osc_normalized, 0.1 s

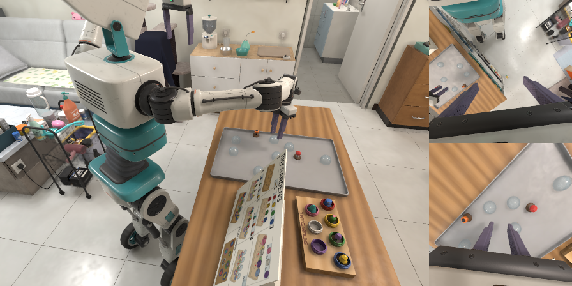R 544 -405 98, -4 1 -100, -40 -92 1, 40. L 432 89 468, 0 0 -100, 0 100 0, 128. Base. Camera -345 -760 781, 60 50 -63, 64 -77 0

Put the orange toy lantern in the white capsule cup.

[0.045, 0.140, -0.007, -0.009, -0.011, 0.042, 0.38, 0.000, 0.000, 0.000, 0.000, 0.000, 0.000, -1.00, 0.000, 0.000, 0.000]
